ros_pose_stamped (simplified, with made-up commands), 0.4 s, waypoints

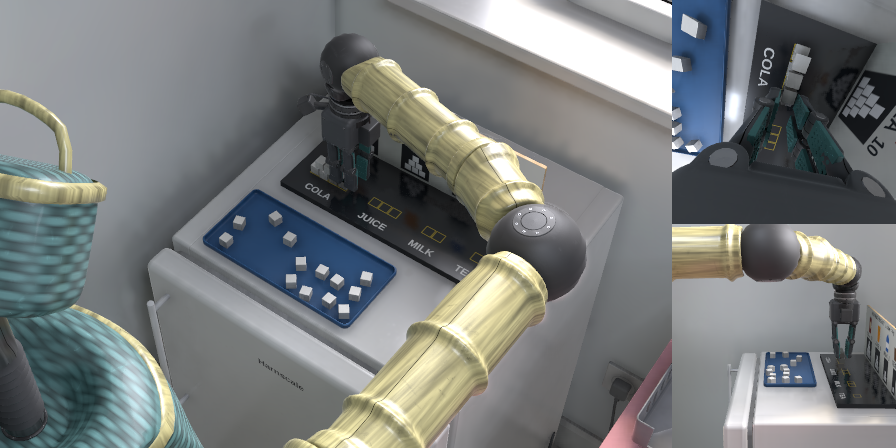R 808 160 907, 0 -1 -100, 100 -2 0, 20. Base. Camera -217 -559 2236, 53 38 -76, 59 -81 0
pose: {position: {x: 0.8077, y: 0.1598, z: 0.9072}, orientation: {x: 0.714, y: 0.700, z: -0.001, w: 0.003}}
gripper: {position: 0.0204}
base: {forward: 0.0000, left: 0.0000, turn_left: 0.000}

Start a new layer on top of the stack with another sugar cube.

pose: {position: {x: 0.8077, y: 0.1598, z: 0.9112}, orientation: {x: 0.709, y: 0.706, z: -0.001, w: 0.003}}
gripper: {position: 0.0306}
base: {forward: 0.0001, left: 0.0000, turn_left: 0.001}
